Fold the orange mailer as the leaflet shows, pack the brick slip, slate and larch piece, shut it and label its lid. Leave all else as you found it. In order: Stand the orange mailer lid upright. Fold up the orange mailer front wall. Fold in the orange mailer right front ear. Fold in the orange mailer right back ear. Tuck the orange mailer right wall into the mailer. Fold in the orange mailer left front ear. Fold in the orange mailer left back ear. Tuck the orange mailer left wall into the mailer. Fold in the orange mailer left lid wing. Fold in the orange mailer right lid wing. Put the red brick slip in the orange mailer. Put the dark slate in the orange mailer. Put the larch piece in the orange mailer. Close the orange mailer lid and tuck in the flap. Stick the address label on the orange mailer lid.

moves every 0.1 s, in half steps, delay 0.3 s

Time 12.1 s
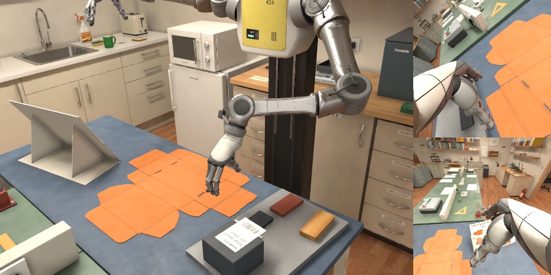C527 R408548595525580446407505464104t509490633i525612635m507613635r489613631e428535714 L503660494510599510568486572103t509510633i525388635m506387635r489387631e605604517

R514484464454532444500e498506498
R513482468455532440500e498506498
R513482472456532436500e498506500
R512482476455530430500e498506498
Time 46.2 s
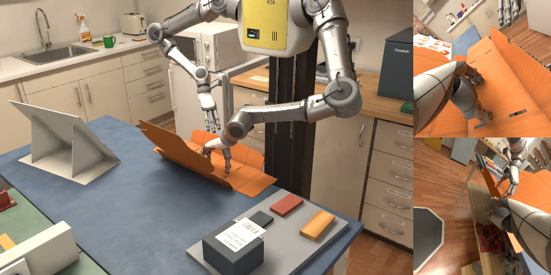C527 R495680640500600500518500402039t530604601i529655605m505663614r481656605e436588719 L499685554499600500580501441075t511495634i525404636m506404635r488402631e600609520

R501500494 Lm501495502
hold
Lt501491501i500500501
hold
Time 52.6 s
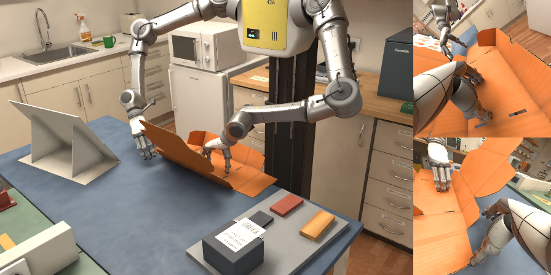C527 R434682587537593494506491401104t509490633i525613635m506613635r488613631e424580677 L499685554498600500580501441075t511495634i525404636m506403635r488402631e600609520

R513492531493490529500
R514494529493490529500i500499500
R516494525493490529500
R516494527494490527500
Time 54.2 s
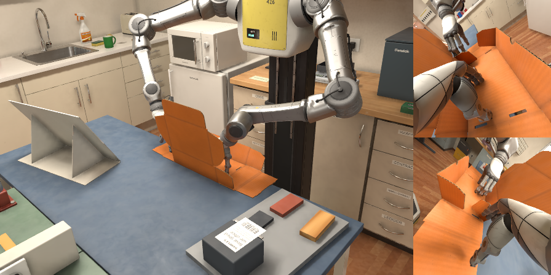C527 R452678591494599492559497420104t509490633i525612635m506611636r488611631e422570674 L499685554499600500580501441075t511495634i525404636m507403635r488402631e600609520

R527504484490492515500r501504500 Lm500497501
R523514473490496511500
R514518466493498507500 Li500499500
R495506493505500495500
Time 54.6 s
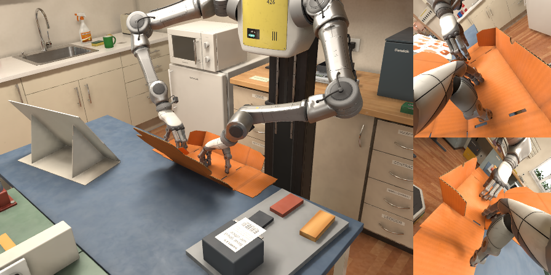C527 R457678587485598488565500424104t509490633i525612635m506613635r489612632e422571669 L499685554499600500580501441074t511494634i525404636m507403635r488402631e600609520

R475486526517500481500r499502499
R457484538515504482500
R449490528505508493500r499500500 Lm500498501
R454498523494514497500 Li501500499
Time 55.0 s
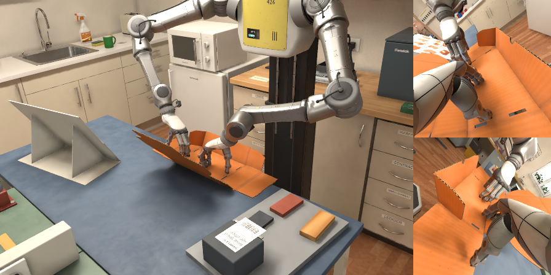C527 R457679586489599490565500424104t509490633i525612635m506613635r489615631e422570667 L499685554499600500580501440075t511494634i525403636m507402635r488402631e600609520

R463502518488520498500r499499500
R469502519484522499500r500498500 Lm500498501
R471502518484522501500
R480502511489514502500 Lt502490501
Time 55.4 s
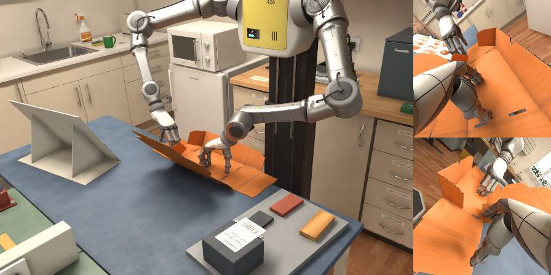C527 R448678591492599489558496419104t509490633i525612635m506613635r488615631e422572678 L499685554499600500580501440075t511494634i525404635m507403635r488402631e600609520

Li499500501
R498500500 Lm500498501
R500500498498500500500
hold
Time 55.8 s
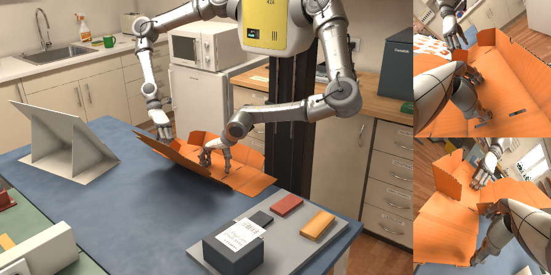C527 R444678593490598483549490414104t509490633i525612635m506613635r488613631e424578689 L499685554499600500580501440075t511495634i525403635m506403635r488402631e600609520

hold
hold
hold
R506492537499502492500t501506501i500494501m500496501r500496500 Lm501498502
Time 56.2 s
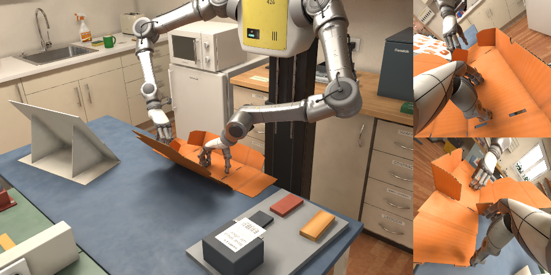C527 R444678593490598482549489414104t509490633i525612635m506613635r488613631e425579690 L499685554499600500580501440075t511495634i525403636m506403635r488402631e600609520

R510484575497504483500t501508501i500492501m500492501r500493500
R509482593493504481500m500489500r500494500
R510484591493502479500t501505500i500496500m500496500r500494500
R510484589495502479500i500497500m500496500r500495500
R510486587493504479500t500508501i500496500m500499500
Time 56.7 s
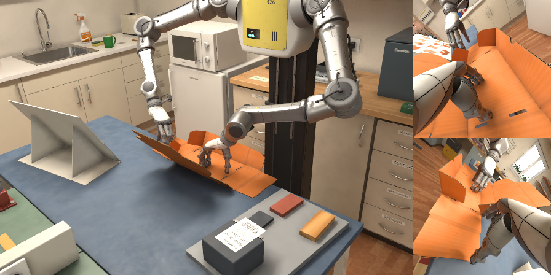C527 R445677600495598481547486413097t510495634i525607636m506610636r489609631e426579699 L499685554499600500580501440075t511495634i525403636m507403635r488402631e600609520

R508502576486510484500t500501500i500500499m500499500
R506518564480514489500m500499500 Lm500497501
R503528559475518490500i500501500
R503530559473518492500
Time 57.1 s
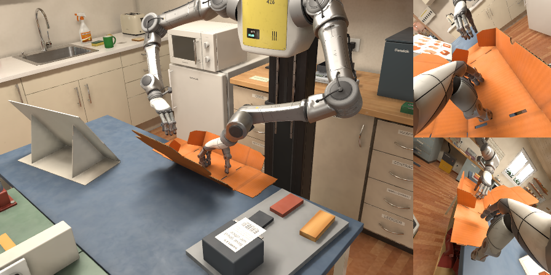C527 R448673621511596475542473413083t511502634i525601636m506603635r489603631e436580724 L499685554498600500580501441075t511495634i525404636m507404636r488402631e600609520

R503532559473518492500
R503530559473518492500
R503530557475520492500
R504534553475518494500
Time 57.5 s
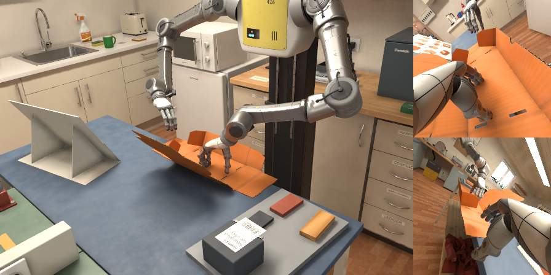C527 R449677631514590459530457415085t510501634i525602635m506602636r489602631e448589736 L499685554498600500580501440075t511495634i525404636m506404636r488402631e600609520

R503552533477512494500 Lm501497500
R502572511480506497500
R501584496482502497500
R504580490484500497500 Lt502490500
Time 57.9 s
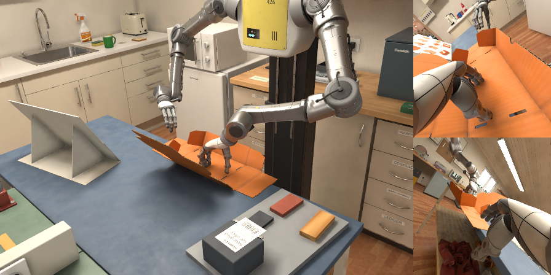C527 R449684644512579439516438423085t510501634i525602635m506602636r489602631e466602745 L499685554498600500580501440075t511495634i525404636m506404636r488402631e600609520

R518556475488500498500
R535534457494500499500
R545522451496500499500 Lm500497501
R540512452
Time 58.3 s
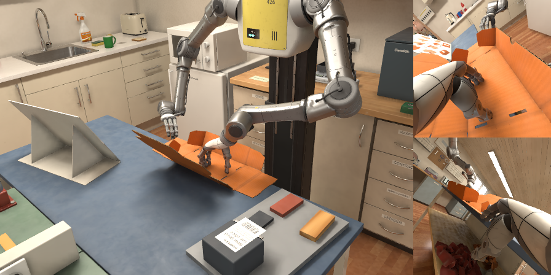C527 R450700643513569429513428432085t510501634i525602635m506602636r489602631e470618734 L499685554499600500580501440075t511495634i525404636m507403635r488402631e600609520

R525472470
R508426485500498500500
R494400487500486500500
R488398476500476500500t500498500i500502500m500503499r500502500
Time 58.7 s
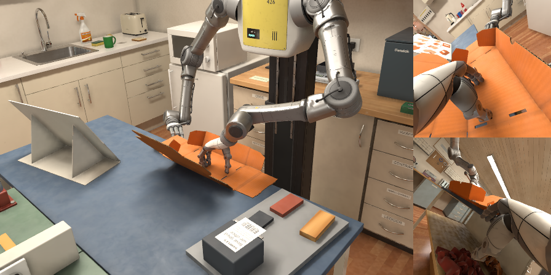C527 R458704633514567427513426434085t510501634i525602636m506601636r489602631e474622731 L499685554499600500580501440075t511495634i525403636m506403635r488402631e600609520

R490406464510480502500t499495500i500505500m500507499r500505500 Li501501500
R499418457519488505500t499495500i500505500m500509499r500505500 Lm501498502
R505422456523494508500m500508500 Li501501499
R507426457523494508500
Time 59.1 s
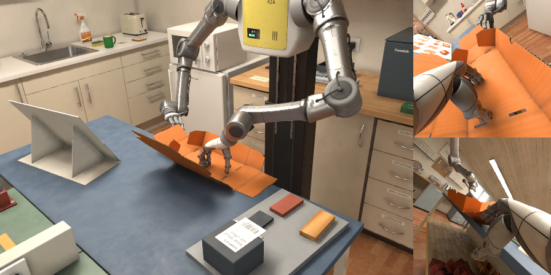C527 R457684629521568430520427435087t510500634i525603636m507602635r489603631e463609737 L499685554499600500580501440075t511495634i524403636m506403635r488402631e600609520

R513440458523492508500t499496500i500504500m500507500r500504500 Lt502490501
R518456454523488510500t499495499i500506499m500509499r500506500 Li500499500
R523464455524486512500i500507498m500504499
R523466455526486512500m500499500
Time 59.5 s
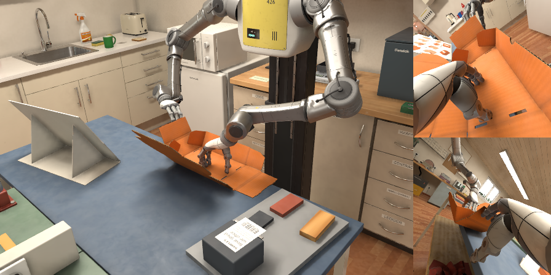C527 R458669620520581444527441424097t510495634i525606636m507610635r489607631e451596736 L499685554498600500580501441074t511495634i525405635m506403635r488402631e600609520

R525466456527488510500i500506498m500496501 Li499500501
R521468461525492510500
R502482488519506505500i501508497
R483498519514524498500
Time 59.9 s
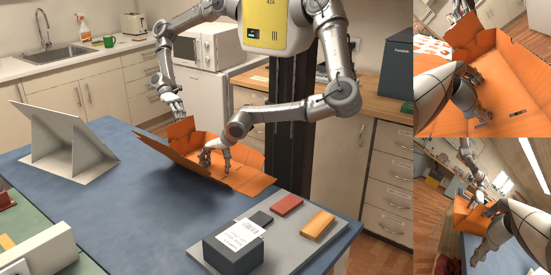C527 R463662612517591462539458418104t509490633i524608636m507615635r488613631e436583722 L499685554498600500580501441075t511495634i525404635m507404636r488402631e600609520

R474508536511534496500 Lm500497501
R472510538509536497500
R472510536511536498500i500505498
R474514532509536495500
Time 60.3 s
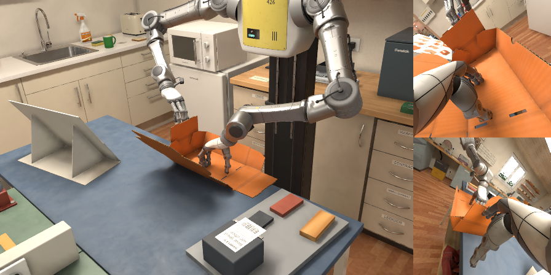C527 R461660612512596474531471410104t509490633i525612635m507613635r488613631e434576722 L499685554498600500580501441075t511495634i525404636m507403636r488402631e600609520

R482524523501532492500i500506498
R489536518492526487500
R489544516488526486500i500503499
R491546517488526486500i500498501
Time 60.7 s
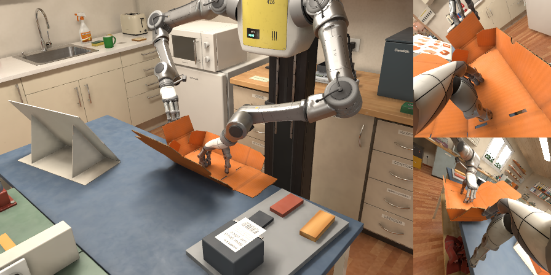C527 R456662619510597477506476403104t509490633i525612635m507613635r488613631e441581732 L499685554499600500580501440075t511495634i525404636m506404635r488402631e600609520

R491546517488526484500i500496501
R492544515486526484500i500497501
R492544515486526486500
R493542515488524486500
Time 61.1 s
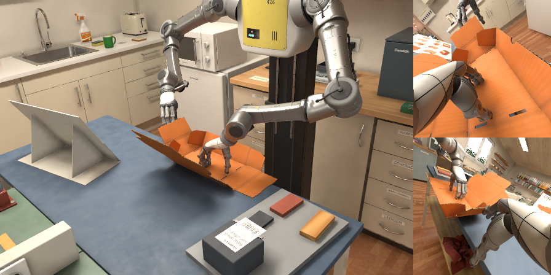C527 R454671622515593467485470406104t509490633i525615634m507613635r488613631e456596740 L499685554499600500580501440075t511495634i525404636m506403635r488402631e600609520

R496528512493516491500
hold
Lm501497501
hold
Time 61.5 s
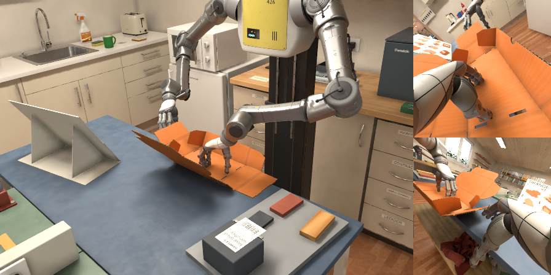C527 R452679625519588456466464413104t509490633i525613635m507613635r488613631e471609744 L499685554499600500580501440075t511495634i525404636m506403635r488402631e600609520

L506516501m501497500
L504486501502500500500
L509454497504498501500t501494500m501500500r500502500
L535448473511490506500i500503500m500504500r500506500
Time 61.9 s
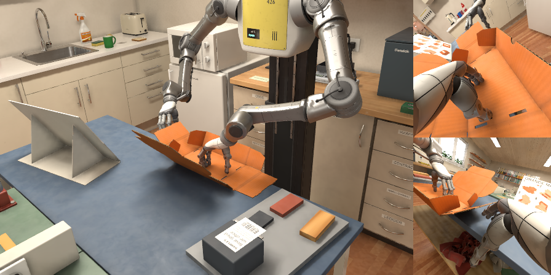C527 R452680625519588456465464414104t509490633i525613635m507613635r488613631e471609744 L499685554499600500580501441074t511494634i525404636m507403635r488402631e600609520

L573468451519482509500m499505500
L593484438524478512500i500503500m499505500r500505500
L596486433524476512500i500503500m499505500
L592488432524476512500i500503500m500504500
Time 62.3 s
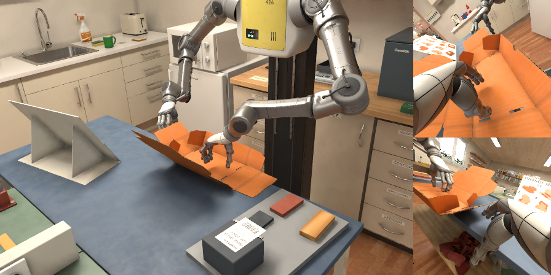C527 R452680625519588456465464414104t509490633i525613635m507613635r488613631e471609744 L505678549496600507584507447066t512488634i524406636m507405635r489407631e611603517

L586490435525478510500t501488499i500505500
L558494441525478510500t500501500i501500500
L533498445525478510500t500502500i500501500
L519500448525480510500i500499500
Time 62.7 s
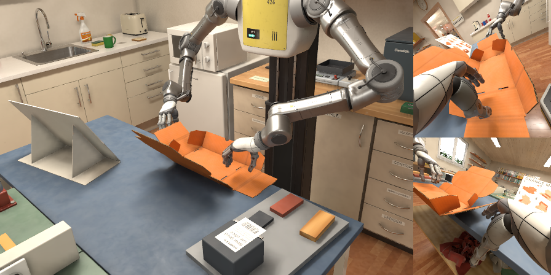C527 R452680625519588456465464414104t509490633i525613635m507613635r488613631e472609744 L524675536484596523590523464060t513486634i524410636m506409635r489409631e631592515

L516500452525480510500
L516500450524478512500
L514502454523480510500
L499508459526488502500
